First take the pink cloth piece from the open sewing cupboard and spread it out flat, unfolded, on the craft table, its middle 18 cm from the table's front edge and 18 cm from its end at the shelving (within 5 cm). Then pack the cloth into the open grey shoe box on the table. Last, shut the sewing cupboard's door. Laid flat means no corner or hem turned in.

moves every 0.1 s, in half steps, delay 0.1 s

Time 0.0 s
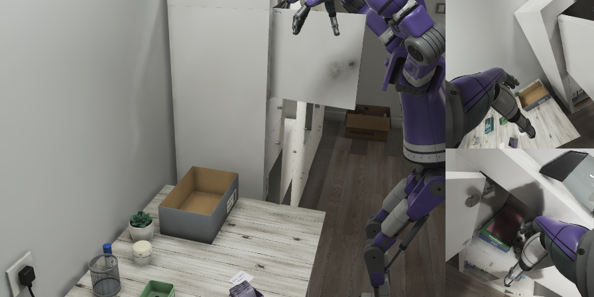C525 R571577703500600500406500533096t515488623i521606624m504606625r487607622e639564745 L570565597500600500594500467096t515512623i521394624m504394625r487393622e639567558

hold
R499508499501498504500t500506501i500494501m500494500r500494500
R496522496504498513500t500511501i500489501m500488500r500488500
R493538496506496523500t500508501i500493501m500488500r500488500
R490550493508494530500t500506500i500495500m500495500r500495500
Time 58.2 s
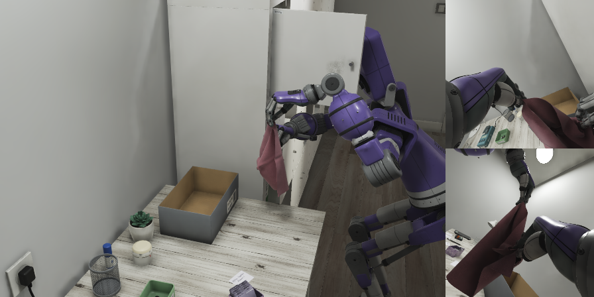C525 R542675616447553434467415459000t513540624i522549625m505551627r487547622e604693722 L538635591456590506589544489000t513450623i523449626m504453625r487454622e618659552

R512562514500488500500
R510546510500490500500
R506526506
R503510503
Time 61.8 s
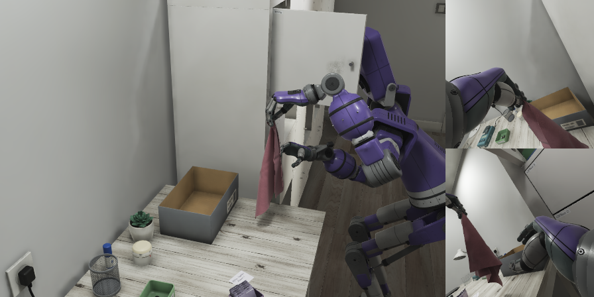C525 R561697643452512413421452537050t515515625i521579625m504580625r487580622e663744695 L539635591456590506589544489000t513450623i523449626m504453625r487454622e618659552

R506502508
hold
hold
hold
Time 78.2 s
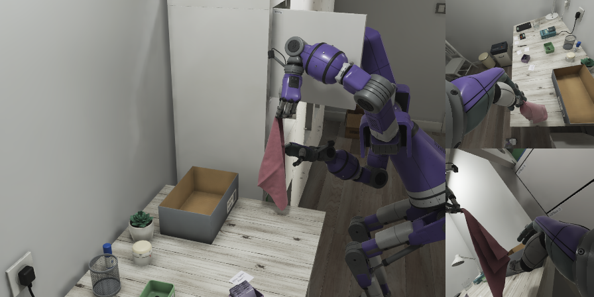C525 R562697644451509413419457541050t515515625i521579626m504580625r487580622e666744692 L547637609479595523500476597000t513450623i523450626m504452626r487454622e615611582

hold
hold
hold
hold
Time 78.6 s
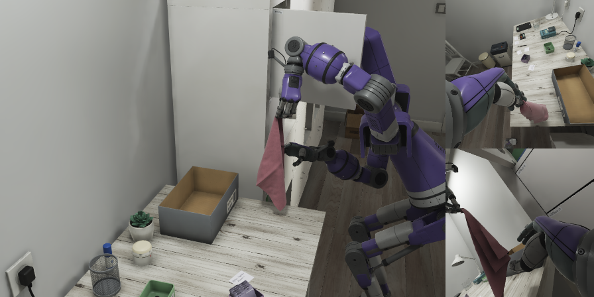C525 R562697644451509413419457541050t515515625i521579625m504580625r487580622e666744692 L547637609479595523500476597000t513450623i523450626m504452626r487454622e615611582

hold
hold
hold
hold
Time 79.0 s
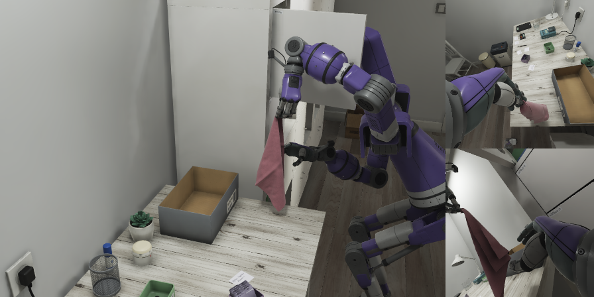C525 R562697644451509413419457541050t515515625i521579625m504580625r487580622e666744692 L547637609479595523500476597000t513450623i523450626m504452626r487454622e615611582

hold
hold
hold
hold
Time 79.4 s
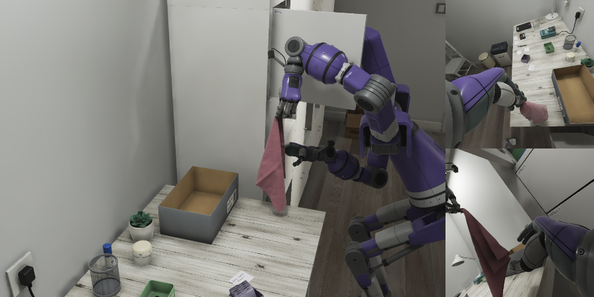C525 R562697644451509413419457541050t515515625i521579625m504580625r487580622e666744692 L547637609479595523500476597000t513450623i523450626m504452626r487454622e615611582

hold
hold
hold
hold
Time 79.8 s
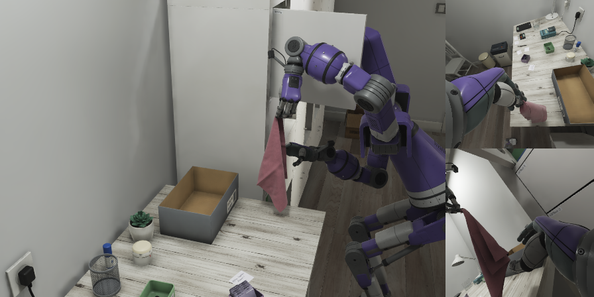C525 R562697644451509413419457541050t515515625i521579626m504580625r487580622e666744692 L547637609479595523500476597000t513450623i523450626m504452626r487454622e615611582

hold
hold
hold
L500502500501494501500
L501504501504490501500
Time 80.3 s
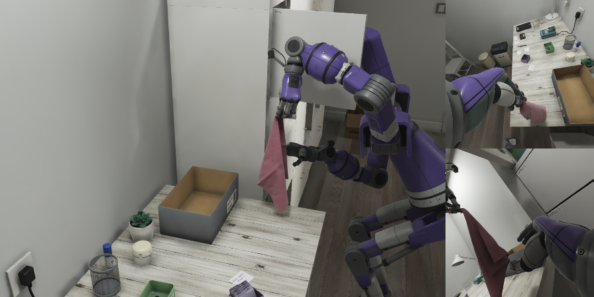C525 R562697644451509413419457541050t515515625i521579625m504580625r487580622e666744692 L547637609479595523499476597000t513450623i523450626m504452626r487454622e615611582

L503508506507484504500
L506510508511476505500
L507512510513472507500
L507514510514472505500
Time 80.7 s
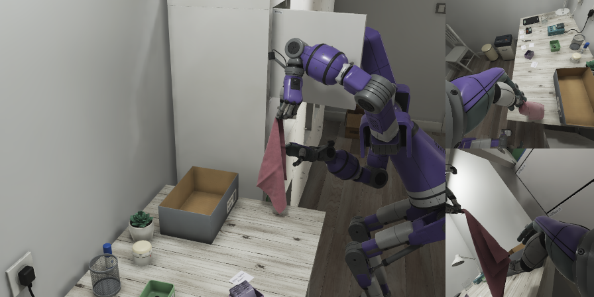C525 R562697644451509413419457541050t515515625i521579625m504580625r487580622e666744692 L548638610472593526487470594000t513450623i523449626m504452626r487454622e615611582

L506514508514472505500
L504512507514474505500
L504510507510480504500
L503508506506488503500
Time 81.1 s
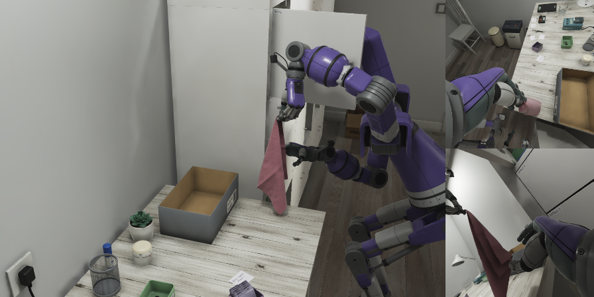C525 R562697644451509413419457541050t515515625i521579625m504580625r487580622e666744692 L549641612463588529471460587000t513449623i523449626m504452626r487454622e616612581

L501504504503494503500
hold
hold
hold
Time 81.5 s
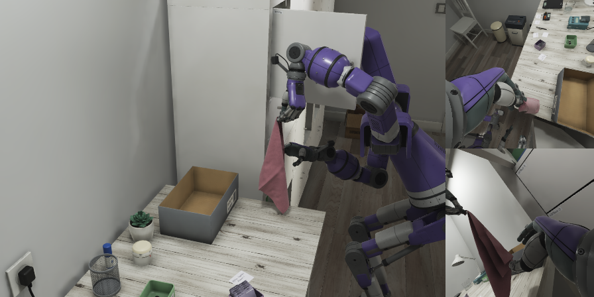C525 R562697644451509413419457541050t515515625i521579625m504580625r487580622e666744692 L549642613461587529468458585000t513449623i523449626m504452626r487454622e617612580

hold
hold
hold
R500500500497500500500
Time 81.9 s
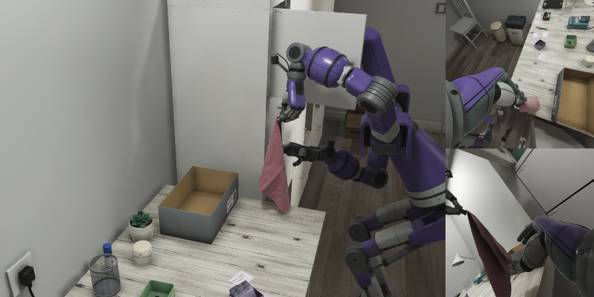C525 R562697644451509413419457541050t515515625i521579625m504580625r487580622e666744692 L549642613461587529468458585000t513449623i523449626m504452626r487454622e617612580

R501498499493498499500
R503494497489496497500
R503488497484494496500e497500503
R506486497479494493500e496500504
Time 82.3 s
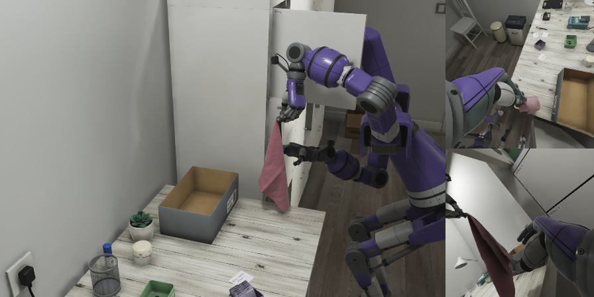C525 R563696644453504412418461542050t515515625i521579625m504580625r487580622e667744691 L549642613461587529468458585000t513449623i523449626m504452626r487454622e617612580

R507482496474492492500e499500504
R507480496467490491500e499500504
R508478497463486489500e497502506
R510476498456484488500e496502507
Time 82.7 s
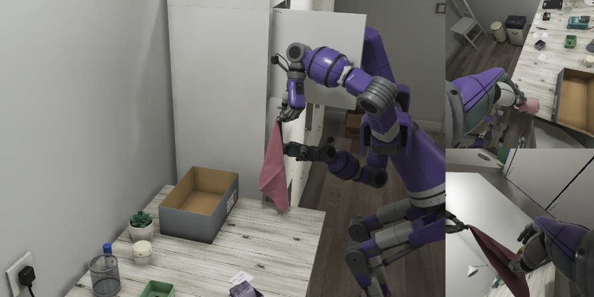C525 R564692643458489410413475543050t515515625i521579625m504580625r487580622e666743692 L549642613461587529468458585000t513449623i523449626m504452626r487454622e617612580

R511472497452482487500e496502507
R513470498449480484500e496502507
R511472503446478481500e496502507
R511470505442474480500e497502509
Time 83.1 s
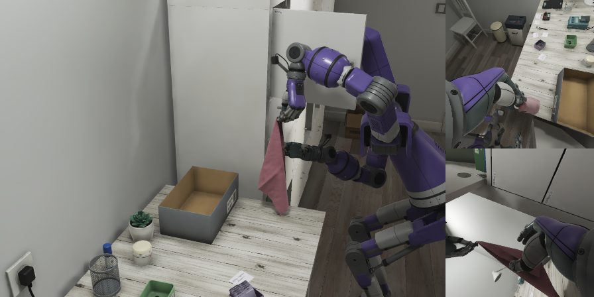C525 R567685643468462413407498536050t515515625i521579625m504580625r487580622e666744694 L549642613461587529468458585000t513449623i523449626m504452626r487454622e617612580

R511472505439472480500e496500510
R510474507436470477500e496502510
R509476511432466473500e495502511
R507478513427462472500e495502511
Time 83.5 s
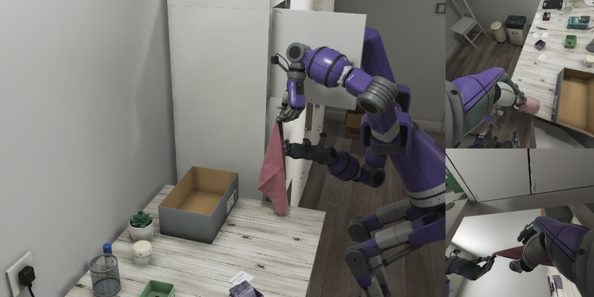C525 R569678645475431432404524511050t515515625i521579626m504580625r487580622e665744695 L549642613461587529468458585000t513449623i523449626m504452626r487454622e617612580

R506482514426460470500e495502511
R505488515424456469500e496502513
R503492514423452468500e495502514
R500496514422450466500e495502514
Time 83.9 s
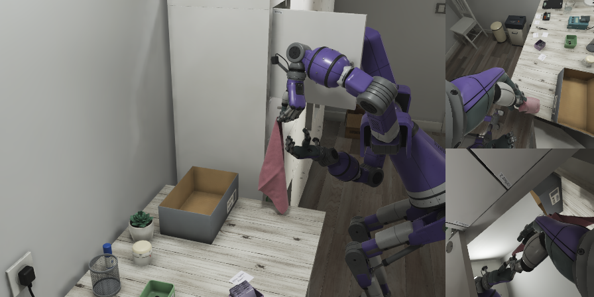C525 R570674649473409468414538466050t515515625i521579625m504580625r487580622e664745698 L549642613461587529468458585000t513449623i523449626m504452626r487454622e617612580

R497500514420450465500e493502513
R495504511419448463500
R495510509419444463500
R494516506420444465500
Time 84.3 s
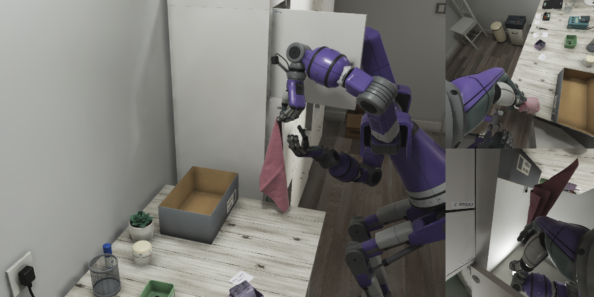C525 R569674653454412508443522421050t515515625i521579626m504580625r487580622e663745700 L549642613461587529468458585000t513449623i523449626m504452626r487454622e617612580

R493518502420444465500e492502517
R494520497420442465500e495500511
R494522494419440463500
R496524493420442465500e495500514
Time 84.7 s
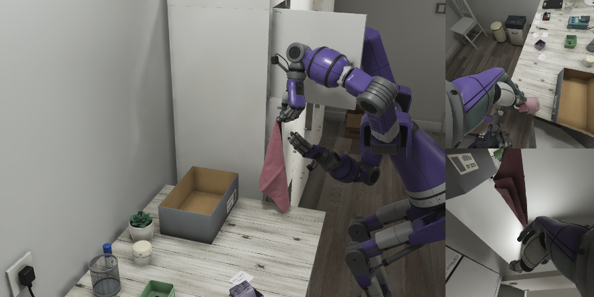C525 R567679654426438528481479404050t515515625i521579626m504580625r487580622e662745703 L549642613461587529468458585000t513449623i523449626m504452626r487454622e617612580

R496524490421442463500e495500514
R500524486420442465500e495500514
R501522487422446466500e495500514
R503522486423446468500e495500511
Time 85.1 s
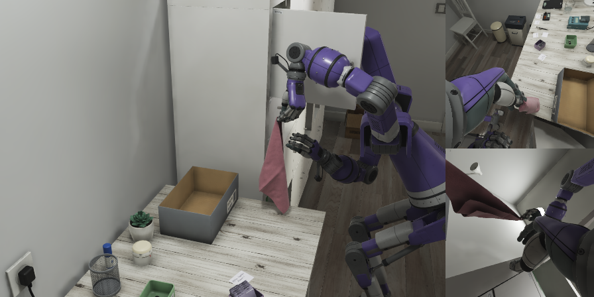C525 R565685652405474518505431428050t515515625i521579625m504580625r487580622e661745706 L549642613461587529468458585000t513449623i523449626m504452626r487454622e617612580

R503518486424448469500
R504518487426452470500
R503518489429454470500
R504516490432456473500
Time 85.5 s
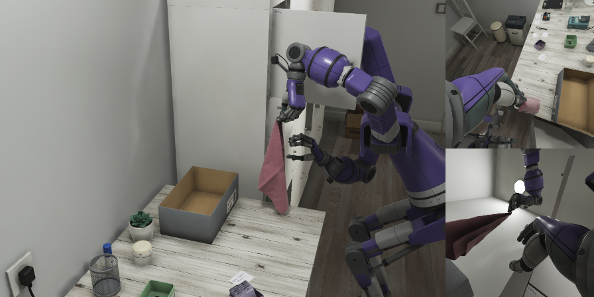C525 R566690648401498490504403477050t515515625i521579626m504580625r487580622e660745709 L549642613461587529468458585000t513449623i523449626m504452626r487454622e617612580

R504512493433460474500
R504512496434462476500
R504512496437464476500e497500509
R504512499443468479500e496500510
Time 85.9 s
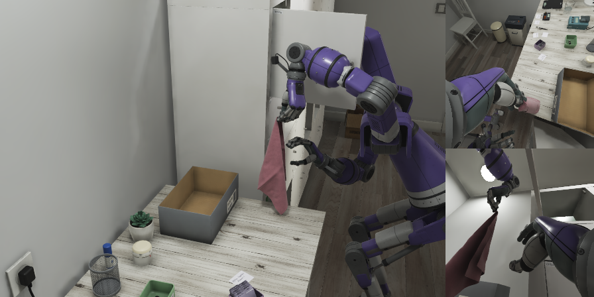C525 R567693646408504461486404523050t515515625i521579626m504580625r487580622e659745711 L549642613461587529468458585000t513449623i523449626m504452626r487454622e617612580

R503510500444472480500e497500509
R501510501449474481500e497500509
R501510501452476481500e496498507
R501510504457480484500e499500507
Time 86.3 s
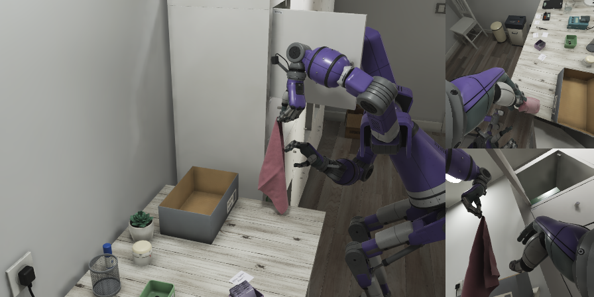C525 R568695645418497443466422552050t515515625i521579626m504580625r487580622e658745713 L549642613461587529468458585000t513449623i523449626m504452626r487454622e617612580

R500508506462484485500e497500506
R499508504467486488500e499500504
R500506503471488489500e499498504
R500506503474490492500
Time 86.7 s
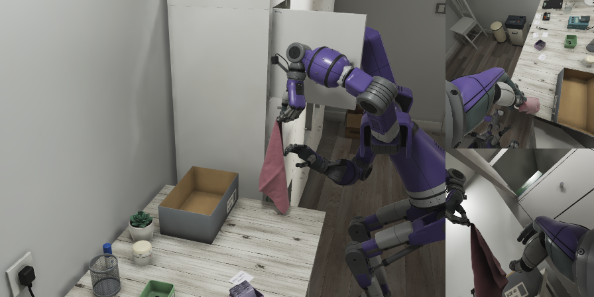C525 R568696645425488435452442566050t515515625i521579625m504580625r487580622e658745714 L549642613461587529468458585000t513449623i523449626m504452626r487454622e617612580

R500504503480492495500
R500504503486496495500e497500503 L499500499
R500504503491496495500
hold
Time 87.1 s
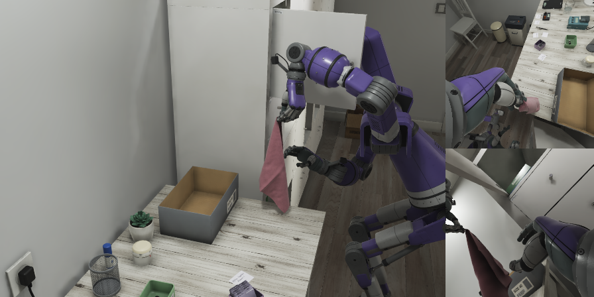C525 R568697646427483434447453570050t515515625i521579626m504580625r487580622e658745715 L549642613461587529468458585000t513449623i523449626m504452626r487454622e617612580

R500500500
hold
hold
hold
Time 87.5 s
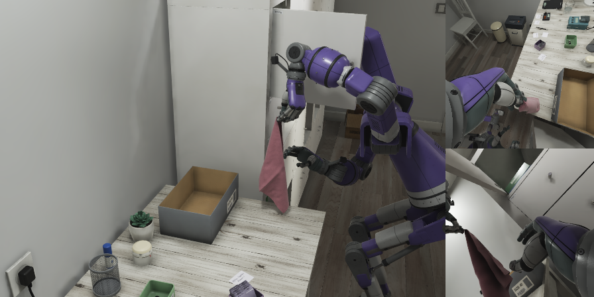C525 R568697646428483433446454570050t515515625i521579625m504580625r487580622e657745715 L549642613461587529468458585000t513449623i523449626m504452626r487454622e616612580

hold
hold
hold
hold
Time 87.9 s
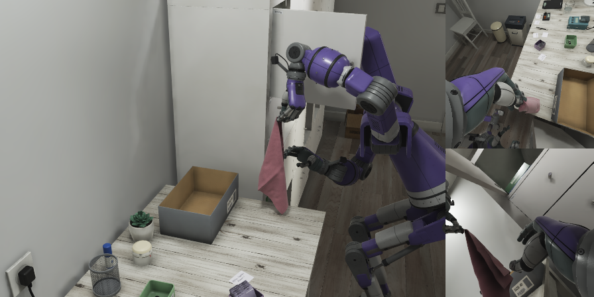C525 R568697646428483433446454570050t515515625i521579626m504580625r487580622e657745715 L549641613461587529468458585000t513449623i523449626m504452626r487454622e616612580

hold
hold
hold
hold
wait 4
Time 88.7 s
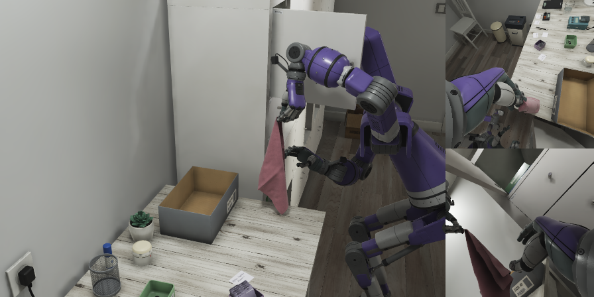C525 R568697646428483433446454570050t515515625i521579626m504580625r487580622e657745715 L549641613461587529468458585000t513449623i523449626m504452626r487454622e616612580

hold
hold
hold
hold
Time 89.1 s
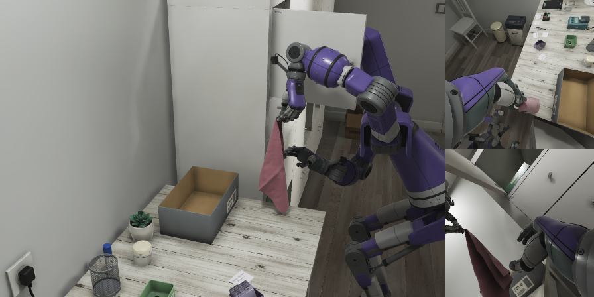C525 R568697646428483433446454570050t515515625i521579625m504580625r487580622e657745715 L549641613461587529468458585000t513449623i523449626m504452626r487454622e616612580

hold
hold
hold
hold
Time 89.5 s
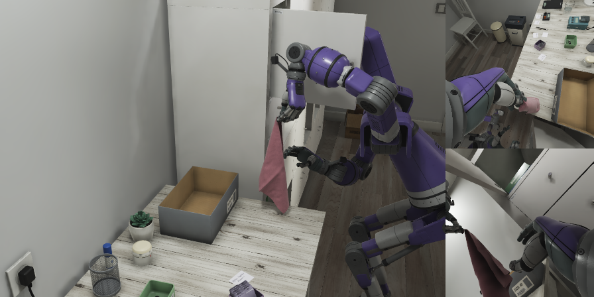C525 R568697646428483433446454570050t515515625i521579626m504580625r487580622e657745715 L549641613461587529468458585000t513449623i523449626m504452626r487454622e616612580

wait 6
R490498487499502496500t500505500i500495500m500495500r500495500e484496488
R478494474497504489500e464490477
R467490460497504483500t500505500i500495500m500495500r500495500e446480467
R461490454498504479500t500501500i500499500m499500500r500496500e437474464
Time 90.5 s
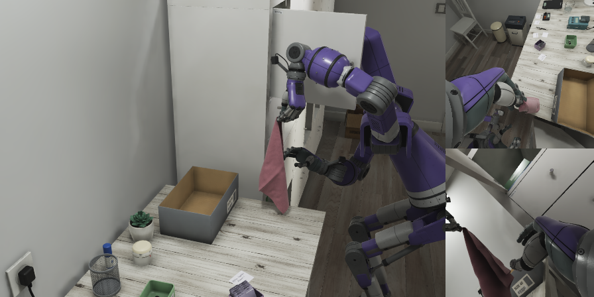C525 R565697643426486434445457572042t515518625i521575626m504575625r487576622e654744713 L549642613461587529468458585000t513449623i523449626m504452626r487454622e616612580

R462492453498504482500t500509499i500494499m500498500e440470464
R465494458498504484500t500501500i500499500e444470469
R471496467498502490500t500506499i500496500e450472480
R474496472t500498500i500502500m500499500e452472490
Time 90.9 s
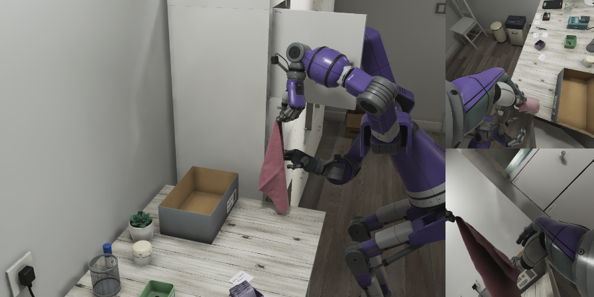C525 R558695634423493437442465574034t515523624i521571625m504573625r487573622e642738706 L549642613461587529468458585000t513449623i523449626m504452626r487454622e617612580

R477498475e462474494
R480498478e469478492
R483498481e476482491
R484498482e477482492
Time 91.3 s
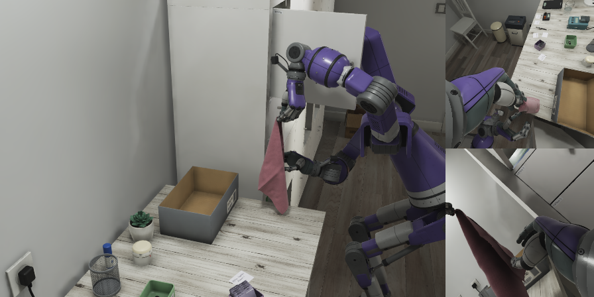C525 R553695629423494437442466574035t515522624i521573625m504573625r487572622e634733704 L549642613461587529468458585000t513449623i523449626m504452626r487454622e617612580

R486498486e480482495
R490500487e482484496
hold
R497500497
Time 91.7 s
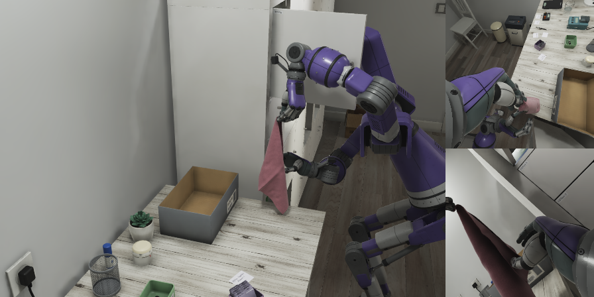C525 R550695626423494437442466574036t515522624i521573625m504573625r487572622e629730703 L549641613461587529468458585000t513449623i523449626m504452626r487454622e617612580

hold
hold
hold
hold
hold
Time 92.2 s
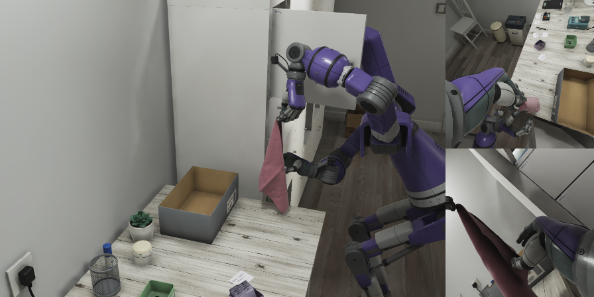C525 R550695626423494437442466574036t515522624i521573625m504573625r487572622e629729702 L549641613461587529468458585000t513449623i523449626m504452626r487454622e616612580

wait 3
R489500500e489492506
R477500500501500499500e479484507
R470500502e475480509
R470500502e476480508
R472500503e477478506
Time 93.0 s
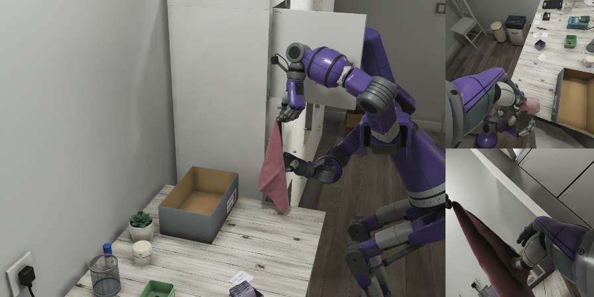C525 R546695626423495437442466574036t515522624i521573625m504573625r487572622e626727703 L549642613461587529468458585000t513449623i523449626m504452626r487454622e616612580

R476500502e480480506
R486500500
hold
hold
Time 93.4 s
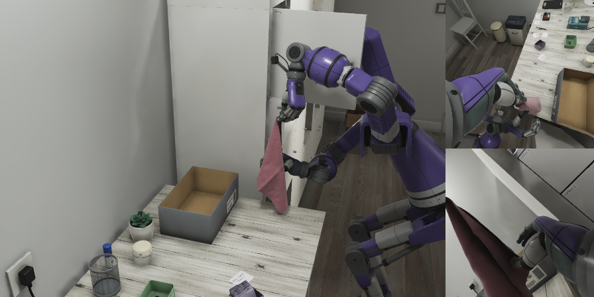C525 R542695627423495437442466574036t515522624i521573625m504573625r487572622e622723704 L549642613461587529468458585000t513449623i523449626m504452626r487454622e617612580

hold
hold
hold
hold
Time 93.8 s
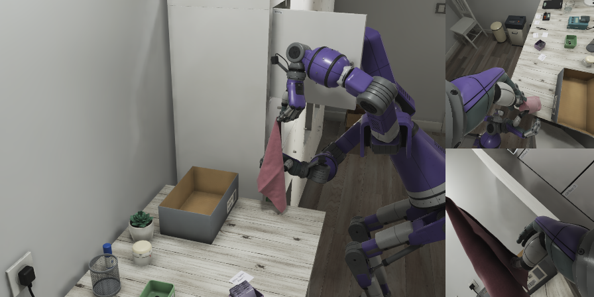C525 R542695626423495437442466574036t515522624i521573625m504573625r487572622e622723704 L549641613461587529468458585000t513449623i523449626m504452626r487454622e616612580

hold
hold
hold
hold
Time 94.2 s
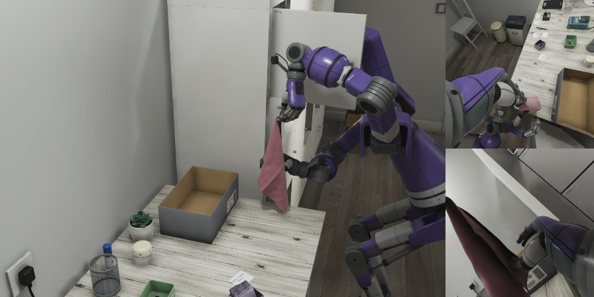C525 R542695626423495437442466574036t515522624i521573625m504573625r487572622e622723704 L549641613461587529468458585000t513449623i523449626m504452626r487454622e616612580

hold
hold
hold
hold
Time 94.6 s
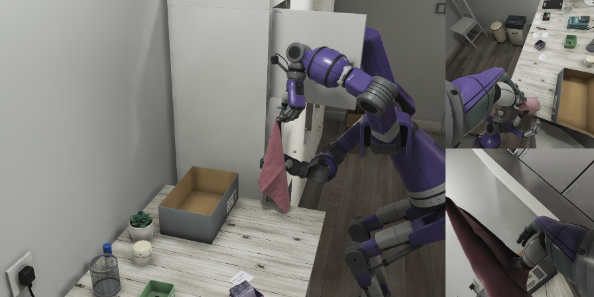C525 R542695626423495437442466574036t515522624i521573625m504573625r487572622e622723704 L549641613461587529468458585000t513449623i523449626m504452626r487454622e616612580

hold
hold
hold
hold
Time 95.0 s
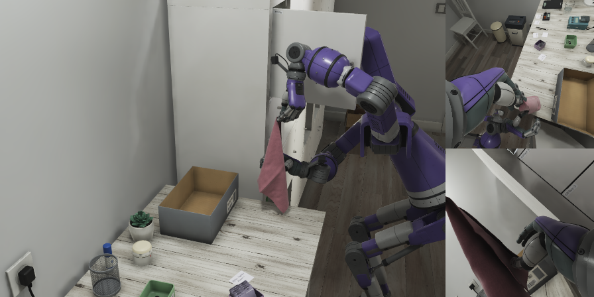C525 R542695626423495437442466574036t515522624i521573625m504573625r487572622e622723704 L549641613461587529468458585000t513449623i523449626m504452626r487454622e616612580

hold
hold
hold
hold
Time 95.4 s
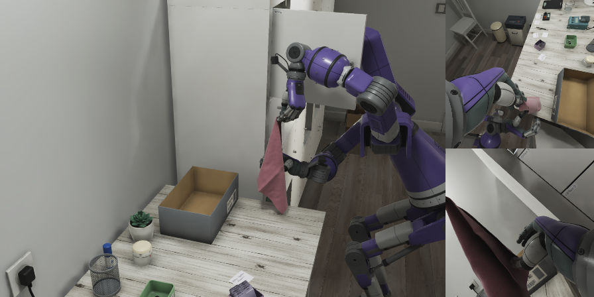C525 R542695626423495437442466574036t515522624i521573625m504573625r487572622e622723704 L549641613461587529468458585000t513449623i523449626m504452626r487454622e616612580

hold
hold
hold
hold
hold
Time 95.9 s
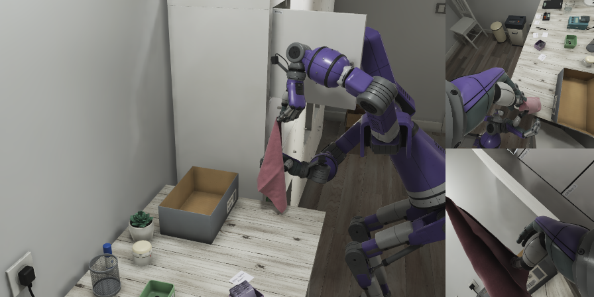C525 R542695626423495437442466574036t515522624i521573625m504573625r487572622e622723704 L549641613461587529468458585000t513449623i523449626m504452626r487454622e616612580

hold
hold
hold
hold
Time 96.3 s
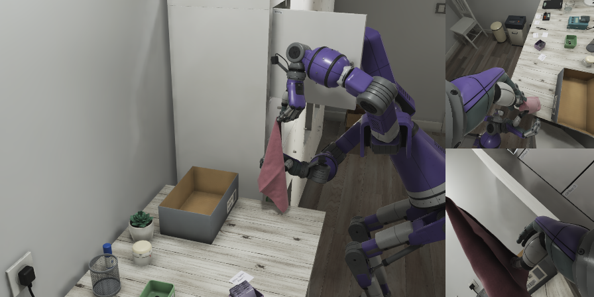C525 R542695626423495437442466574036t515522624i521573625m504573625r487572622e622723704 L549641613461587529468458585000t513449623i523449626m504452626r487454622e616612580

hold
hold
Rr500499500
R500500500501498501500t500504500i500496500m500496500r500495500
R499500499r500495500e490490507
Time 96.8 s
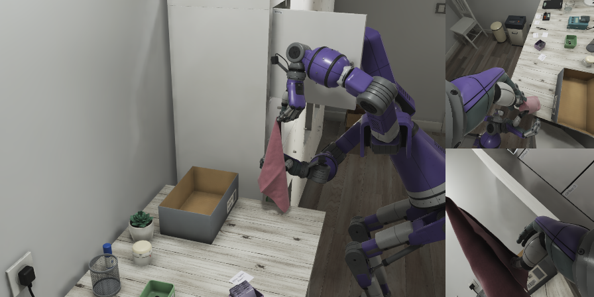C525 R542695626423495437442466574036t515522624i521573625m504573625r487572622e622723704 L549641613461587529468458585000t513449623i523449626m504452626r487454622e616612580

R500500497i500496500m500495500r500495500e487486507
R501502496t500503500i500496500m500496500r500495500e487486504
R503504494t500503500i500496500m500496500r500495500e489488503
R504502496t500503500i500496500m500496500r500495500e490488502
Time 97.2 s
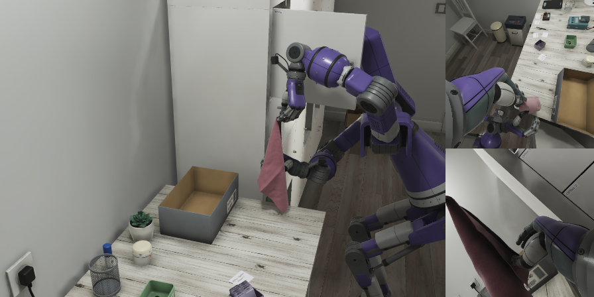C525 R542695626423495436441465573025t515527624i521567625m504567625r487565622e620721705 L549642613461587529468458585000t513449623i523449626m504452626r487454622e617612580

R504502496t500504500i500496500m500496500r500494500e490490502
R504502496i500496500m500496500r500494500e492490500
R503502494t499504500i500496500m500495500r500494500e496494499
R503500494t499504500i500496500m500495500r500494500e499498496
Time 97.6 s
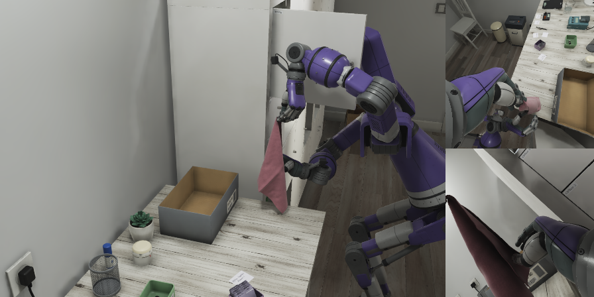C525 R543696625423495436441465573016t516531624i521562625m504562625r487558622e618719706 L549641613461587529468458585000t513449623i523449626m504452626r487454622e616612580

R504502496t500504500i500496500m500495500r500494500e500500497
R504502496t500504500i500496500m500495500r500494500
R504502496t500504500i500496500m500495500r500494500
Rt500504500i500495500m500495500
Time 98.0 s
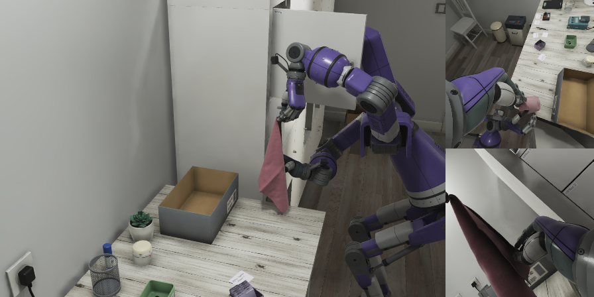C525 R543696624423495436441465573006t515535624i521557625m504556625r487551622e618718705 L549641613461587529468458585000t513449623i523449626m504452626r487454622e616612580

Rt500504500i500495500m500495500
R499500499t500504500i500495500m500495500
Rt500504500i500495500m500495500
Rt500505500i500494499
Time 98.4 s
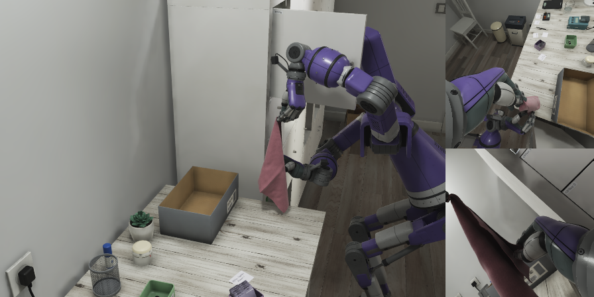C525 R543696623423495436441465573000t515539625i521553626m504550626r487548622e618718705 L549641613461587529468458585000t513449623i523449626m504452626r487454622e616612580

Rt500507499
Rt500506499i500497499
Rt502518494i499490496m501494497
Rt503531486i498482492m501490494
